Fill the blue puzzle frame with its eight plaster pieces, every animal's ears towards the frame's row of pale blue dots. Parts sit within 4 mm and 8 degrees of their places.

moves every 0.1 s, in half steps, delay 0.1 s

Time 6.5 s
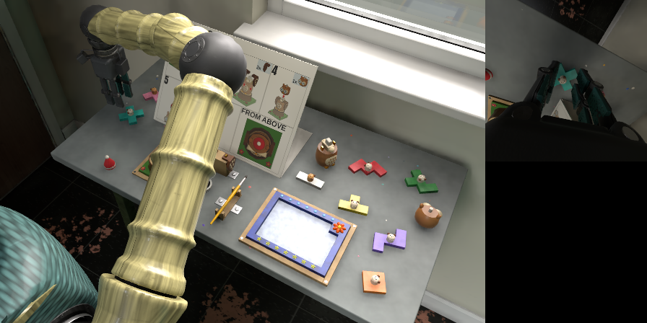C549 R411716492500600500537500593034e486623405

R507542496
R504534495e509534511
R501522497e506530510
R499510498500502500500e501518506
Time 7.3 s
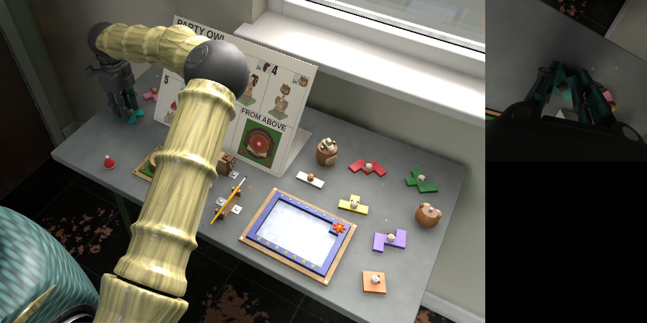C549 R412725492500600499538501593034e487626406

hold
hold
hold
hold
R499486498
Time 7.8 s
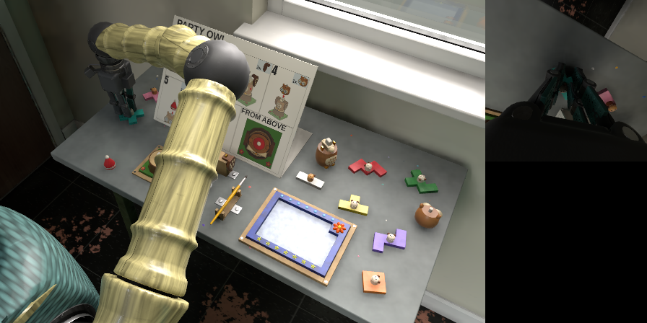C549 R412725492500600499538501593016e487626406

R499468498
R501446497
R507432492500502500500e511480487
R525418479500514500500e529466474
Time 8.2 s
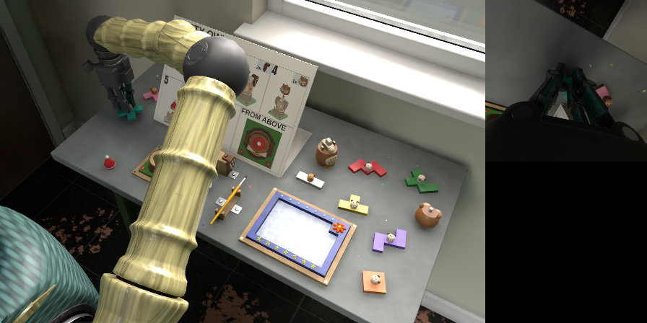C549 R413716492500600500538500593016e488620403

R546416463500528500500e544450459
R569436443500540500500e560446448
R584466430500546500500e572452441
R592488423498548501500e577460436
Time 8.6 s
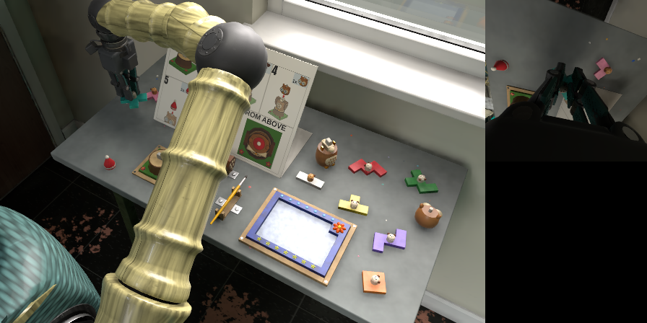C549 R424701482500600501558499582016e500607391

R595498419498548501500e574466436
R595500419499548498500e570468433
R597500419499550498500e567468431
R597502419497550499500e563472428
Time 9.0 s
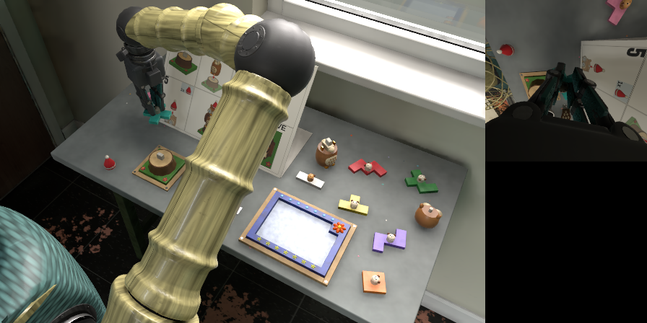C549 R444700466500600501583500556016e515596374

R597502419498548501500e559476426
R597500419498548501500e557478422
R598500418499548498500e555480421
R597500419499548498500e549482420
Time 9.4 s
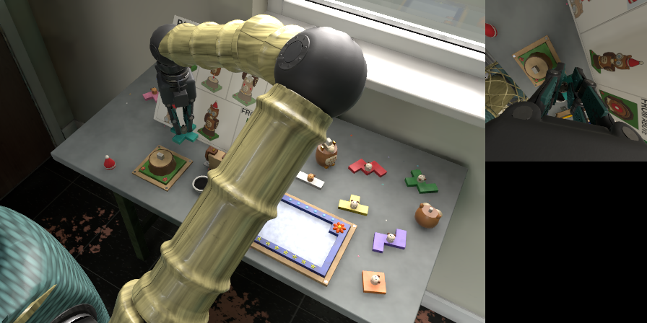C549 R465700449499600501597501523016e528589354

R597502416497550499500e547484416
R598500413497550499500e545486413
R596500414499548498500e541490413
R596502414499548498500e538492412
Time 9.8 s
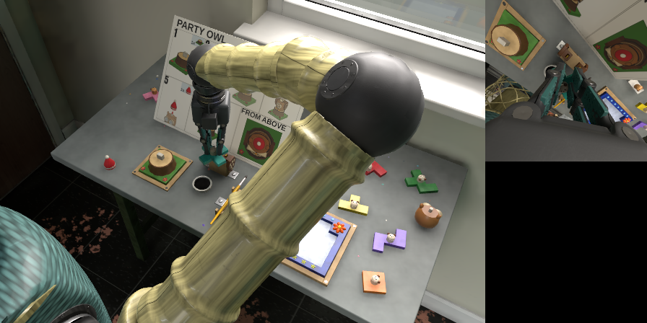C549 R487700431499600500599501486016e537584332

R596502414499548498500e534496412
R598500413499548498500e532498409
R597500411497548499500e529502408
R595502412497548499500e525506413
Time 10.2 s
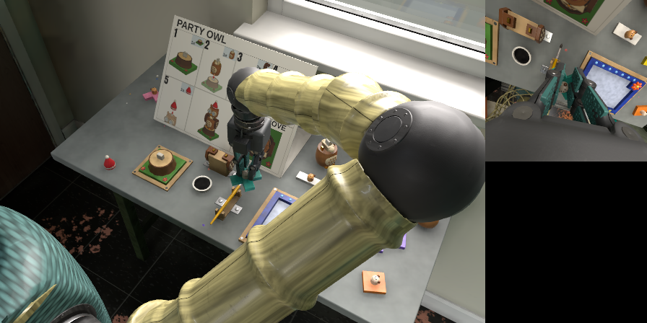C549 R508700413499600501588501452016e544583309

R595506412499550498500e520508413
R587520417498550497500e517510431
R577538425498548497500e513512454
R557554445496548497500e506506490
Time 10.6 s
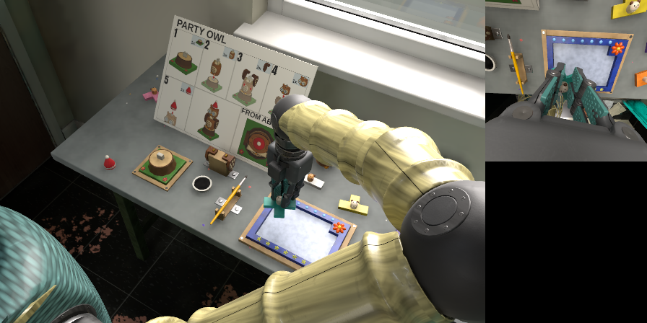C549 R527703395499600501565501424016e548585289

R533556468499546498500e500500525
R514548483499540498500
R504534491499528498500
R502518495499516498500
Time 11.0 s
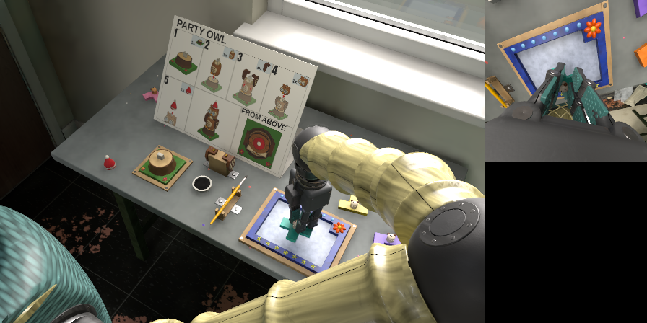C549 R533714389500600500538500408016e547583293

hold
hold
hold
hold
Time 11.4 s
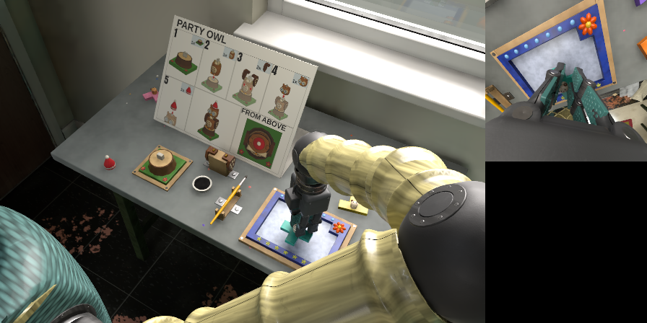C549 R534716389500600500534500406016e546583293

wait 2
R495508496
R494516494
R495520496
R496520497500502500500e512516525
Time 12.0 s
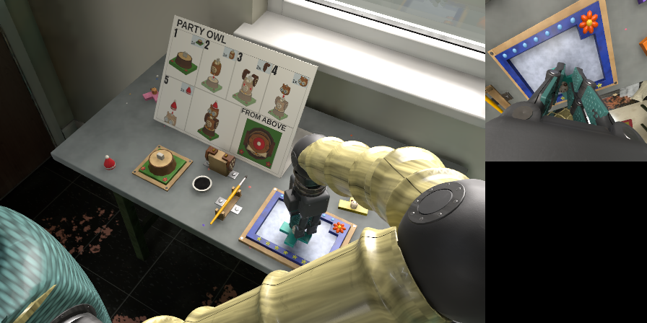C549 R533718388500600500534500406016e546583295

R496520497e513516523
R499516498e510512522
R499512498e507510521
R498508497e507508517
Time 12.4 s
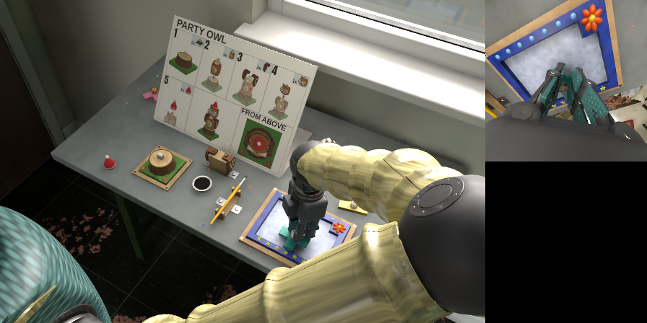C549 R533721388500600500533500406016e548584297

R498508497e507508517
R498508497e508508518
R499508498e508508518
R499504498e505508518
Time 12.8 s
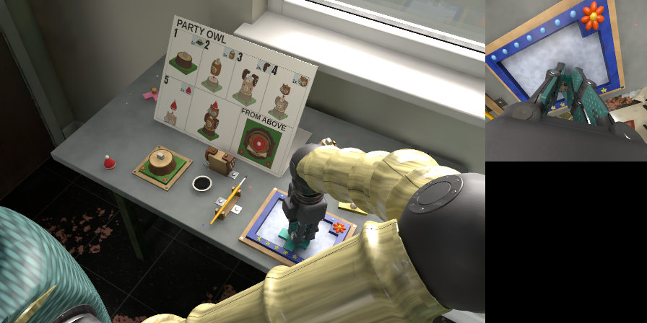C549 R533723388500600500533500406016e548585297

Re504506519
hold
R499504498500500500511
hold
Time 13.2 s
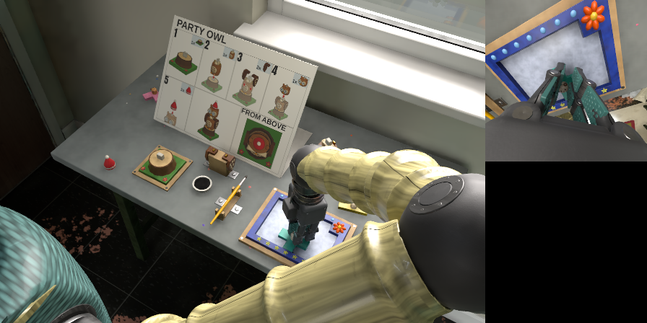C549 R533723388500600500533500406016e548585297

R499502498
hold
hold
hold
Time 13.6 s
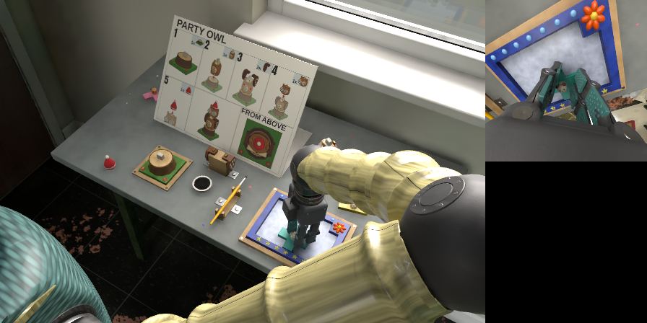C549 R533723388500600500533500406027e548585297

R499486498
R500470500
R507452505
R519444514500496500507e504502486
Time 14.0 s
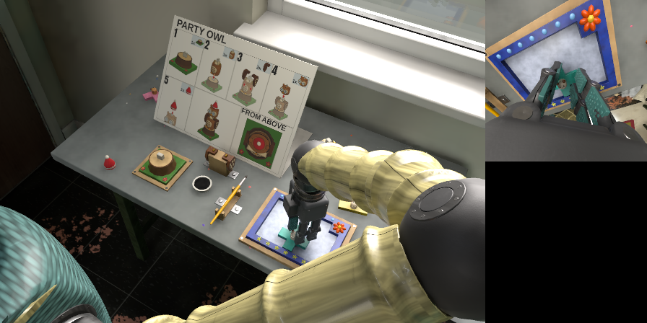C549 R534717388500600500533500406027e547583294

R538454527500484500500e519520496
R554472539500470500500e533536514
R559488547499454498500e542548529
R559496552499440498500e545556535
